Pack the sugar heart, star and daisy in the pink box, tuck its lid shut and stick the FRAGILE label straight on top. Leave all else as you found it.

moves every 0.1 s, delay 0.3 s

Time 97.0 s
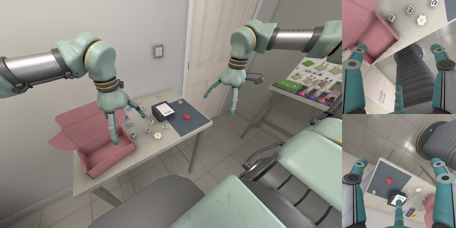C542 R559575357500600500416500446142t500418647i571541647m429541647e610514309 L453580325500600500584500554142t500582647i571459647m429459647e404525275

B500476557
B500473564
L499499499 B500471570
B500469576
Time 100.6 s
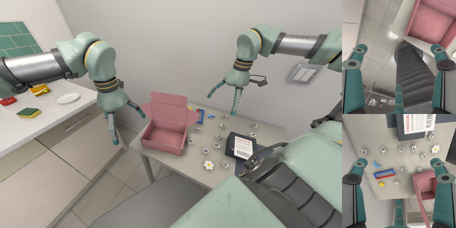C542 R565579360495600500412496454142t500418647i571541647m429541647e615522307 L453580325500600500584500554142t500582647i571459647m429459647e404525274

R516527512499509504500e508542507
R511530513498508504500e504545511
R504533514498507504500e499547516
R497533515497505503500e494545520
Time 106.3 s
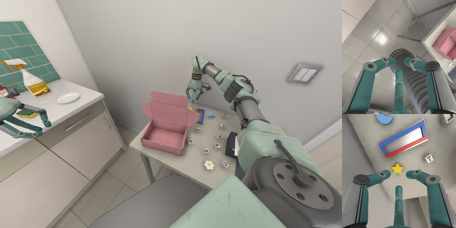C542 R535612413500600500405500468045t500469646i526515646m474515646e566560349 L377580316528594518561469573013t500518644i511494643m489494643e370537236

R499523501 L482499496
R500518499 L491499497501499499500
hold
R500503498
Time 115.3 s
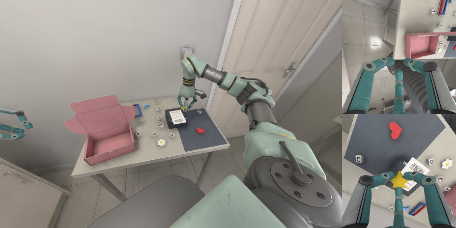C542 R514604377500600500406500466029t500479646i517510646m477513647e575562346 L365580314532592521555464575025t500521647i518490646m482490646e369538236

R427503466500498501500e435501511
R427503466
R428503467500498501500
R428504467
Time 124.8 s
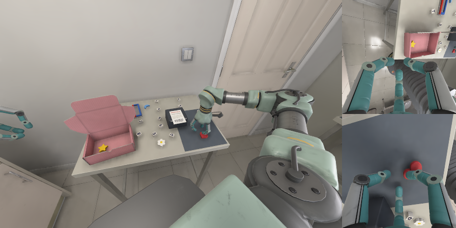C542 R543633364500600500451500413040t500471646i522512643m474515646e604562331 L365580315532592522555463575025t500521647i518490646m482490646e369538237

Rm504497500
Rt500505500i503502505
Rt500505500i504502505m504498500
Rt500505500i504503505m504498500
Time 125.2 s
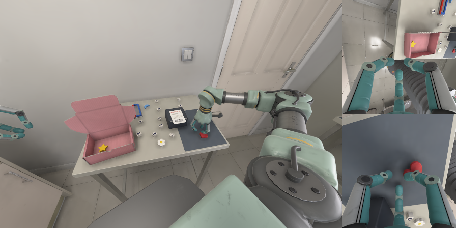C542 R543633364500600500450500413029t500477647i517510642m479512646e604562331 L365580315532592521555463575025t500521647i518490646m482490646e369538237

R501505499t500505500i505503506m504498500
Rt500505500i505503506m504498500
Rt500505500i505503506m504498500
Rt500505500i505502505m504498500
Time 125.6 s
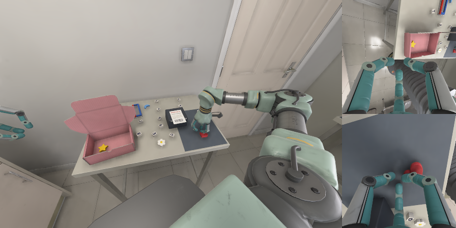C542 R543634364500600500450500413017t500483647i511507641m484510646e604562330 L365580315532592521555463575025t500521647i518490646m482490646e370538237

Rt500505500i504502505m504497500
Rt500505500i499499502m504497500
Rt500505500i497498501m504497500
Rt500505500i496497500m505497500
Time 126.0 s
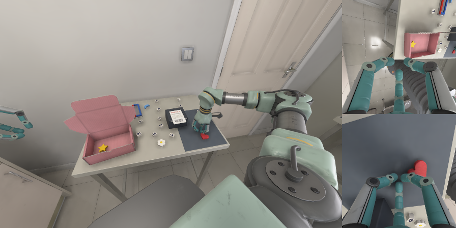C542 R543635364500600500450500413011t500489647i514508646m488508647e604562330 L365580315532592521555463575025t500521647i518490646m482490646e369538236

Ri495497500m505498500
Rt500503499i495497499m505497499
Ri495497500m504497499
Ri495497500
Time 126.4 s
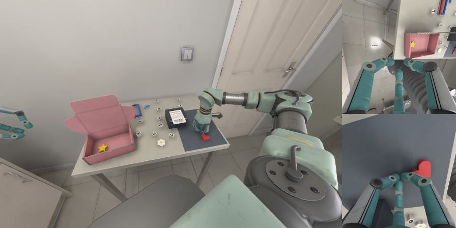C542 R543634364500600501450501413003t500493648i511506647m492505647e604562330 L365580314532592521555463575025t500521647i518490646m482490646e369538236

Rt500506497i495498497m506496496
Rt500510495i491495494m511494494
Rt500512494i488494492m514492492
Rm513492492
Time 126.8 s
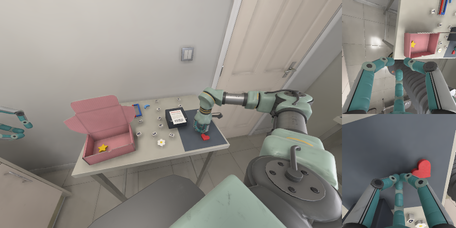C542 R543634364500600501450501413000t500493648i507504647m494504647e604562330 L365580315532592521555463575025t500521647i518490646m482490646e369538236

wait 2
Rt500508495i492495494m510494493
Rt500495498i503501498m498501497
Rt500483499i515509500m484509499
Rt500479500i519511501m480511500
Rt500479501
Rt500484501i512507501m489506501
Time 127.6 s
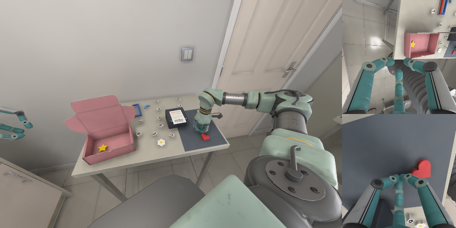C542 R543635364500600500450501413001t500492646i508504645m493504646e604562330 L365580314532592521555463575025t500521647i518490646m482490646e369538236

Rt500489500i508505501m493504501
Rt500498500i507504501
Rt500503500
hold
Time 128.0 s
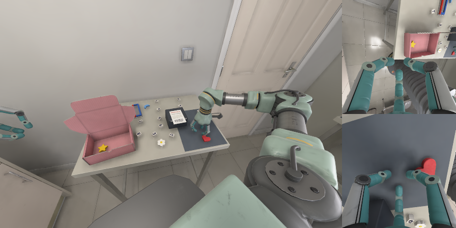C542 R543635364500600500450500413044t500468647i525514646m475514646e604562330 L365580314532592521555463575025t500521647i518490646m482490646e369538236

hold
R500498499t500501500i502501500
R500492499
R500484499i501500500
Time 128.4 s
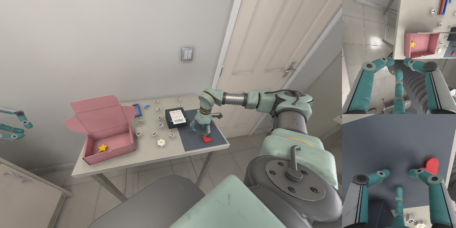C542 R543635364500600500450500413047t500469647i528516647m473516646e604562330 L365580314532592521555463575025t500521647i518490646m482490646e369538236

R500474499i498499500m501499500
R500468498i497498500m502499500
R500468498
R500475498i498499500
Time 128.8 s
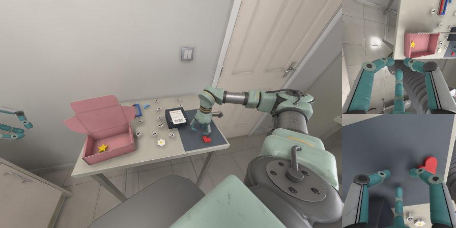C542 R543629364500600500450500413048t500469647i529516647m472516647e604561329 L365580314532592521555464575025t500521647i518490646m482490646e369538236

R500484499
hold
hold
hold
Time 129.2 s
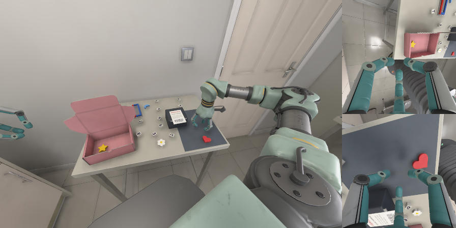C542 R543622364500600501450501413045t500469647i527515646m473515647e605559329 L365580314532592521555463575025t500521647i518490646m482490646e369538236

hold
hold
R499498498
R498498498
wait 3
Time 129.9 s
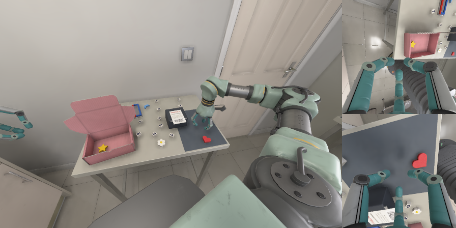C542 R543621364500600500450500413045t500469647i526515646m473515647e605558329 L365580314532592521555463575025t500521647i518490646m482490646e369538236

R501499495500501500500
R503499490
R507499480500503500500
R511499472500504500500
R513499466500505500500
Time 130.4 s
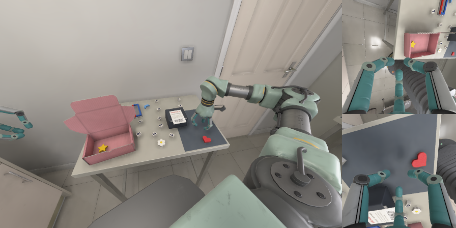C542 R543621362500600500450500414045t500469647i526515646m473515647e605558329 L365580314532592521555464575025t500521647i518490646m482490646e369538236

R513499466500505500500
R510498472500504500500
R507498481
R503499490499501500500
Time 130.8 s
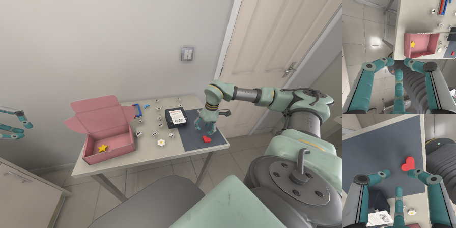C542 R547621352500600501445501416045t500469647i526515646m473515647e611557323 L365580314532592521555463575025t500521647i518490646m482490646e369538236

R501499495
R500499498
hold
hold
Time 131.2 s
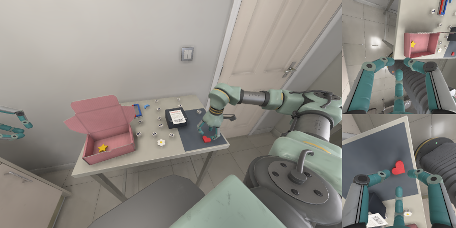C542 R549621348500600500444500417045t500469647i526515646m473515647e614557320 L365580315532592521555463575025t500521647i518490646m482490646e369538236

R500503499
R500508499
R501517498
R501523498
R501527498501500500500
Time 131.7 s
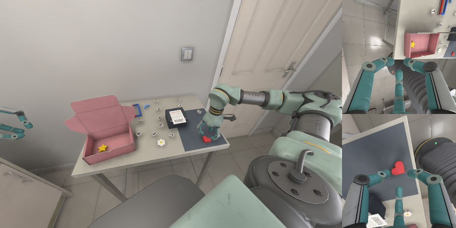C542 R549622348500600500444500417045t500469647i526515646m473515647e613557320 L365580315532592521555463575025t500521647i518490646m482490646e369538236

R500525499
R500519499
R500512499
hold
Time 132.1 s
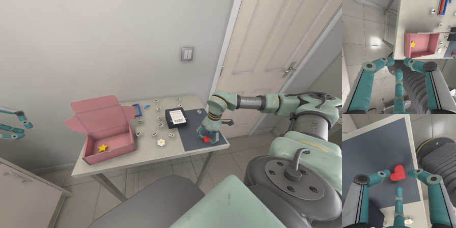C542 R549631348500600500444500417045t500469647i526515646m473515647e613559321 L365580315532592521555463575025t500521647i518490646m482490646e369538236

hold
hold
Rt500505500i496498500m504497500
hold
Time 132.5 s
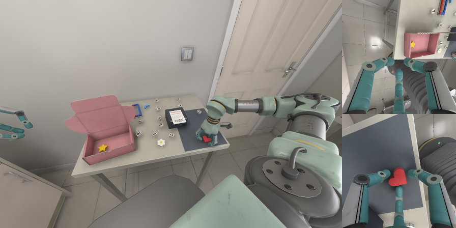C542 R549635348500600501444501417045t500469647i526515646m474515647e613559321 L365580315532592521555463575025t500521647i518490646m482490646e369538236

Rt500505500i496498500m505497500
Rt500505500i496498500m505497500
Rt500505500i496498500m505497500
Rt500505500i496498500m505497500
R501500499t500505500i496497500m505497500
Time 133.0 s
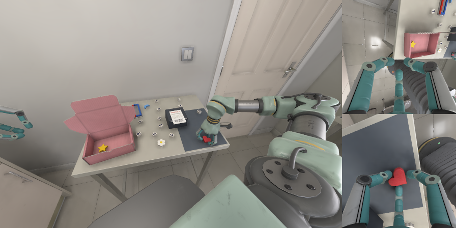C542 R549635348500600500444500417035t500476647i522513647m477513647e613559321 L365580315532592521555463575025t500521647i518490646m482490646e369538236

Rt500502499i497498499m504498498
Rt500505497i493495496m509495496
Rt500508496i489493494m513493494
Rt500509496
Rm511493495
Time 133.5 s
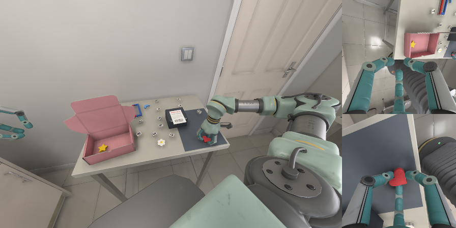C542 R549635348500600501444500417029t500479647i520512647m480512647e613559321 L365580315532592521555463575025t500521647i518490646m482490646e369538236

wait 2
R500496499
R500491499
R500480499
R497470499
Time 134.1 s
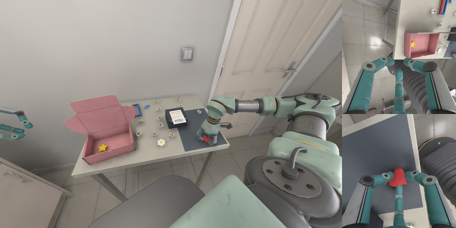C542 R549635348500600500444500417028t500479646i519511646m480511647e613559321 L365580315532592521555463575025t500521647i518490646m482490646e369538236

R488462498500499500500
R475460497500497500500
R456465497500494500500e469498533 Le501501505
R441472497500493500500e455498544
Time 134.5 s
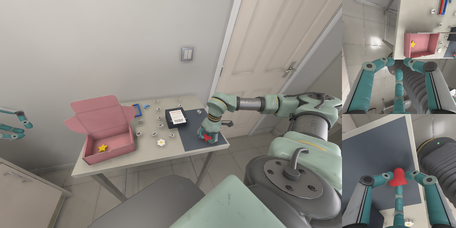C542 R549628348500600501444501417028t500479646i519511646m480511647e613558321 L365580315532592521555464575025t500521647i518490646m482490646e369538236

R430477497500491500500
R425480496500491500500
R423482495500491500500
R423484494500491500500
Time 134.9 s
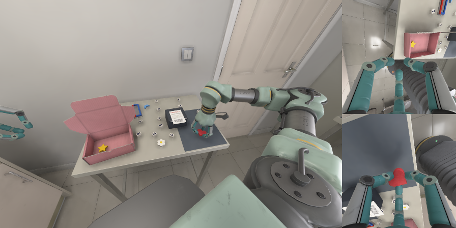C542 R533617347500600501449501414028t500479646i519511646m480511647e599558334 L365580315532592521555463575025t500521647i518490646m482490646e369538236

R423488495500491500500
R423492495500490501500
R423497496500490501500
R423499496500490501500
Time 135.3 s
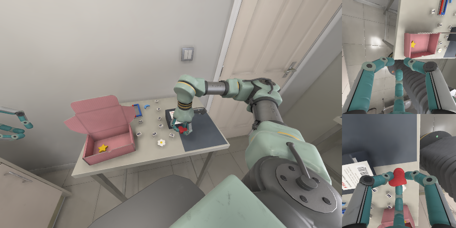C542 R507611345501600500459501409028t500479646i519511646m480511647e573557348 L365580314532592521555463575025t500521647i518490646m482490646e369538236

R423500496500490500500
R422500496500491500500
R422500495501491501500
R424500495501491501500
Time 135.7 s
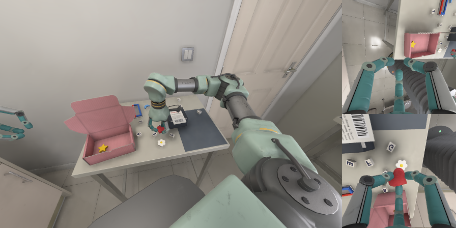C542 R476610343501600500472500404028t500479646i519511646m480511647e545556352 L365580314532592521555463575025t500521647i518490646m482490646e370538236

R429500496501491501500
R436499497500492501500
R452499498500494501500
R468499498500496501500
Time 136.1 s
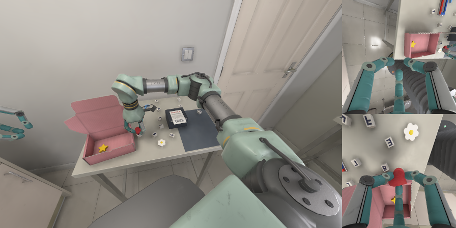C542 R452611342501600500481500402028t500479646i519511646m480511647e519555349 L365580314532592521555463575025t500521647i518490646m482490646e370538236

R485499499
R495499499501499501500
hold
hold
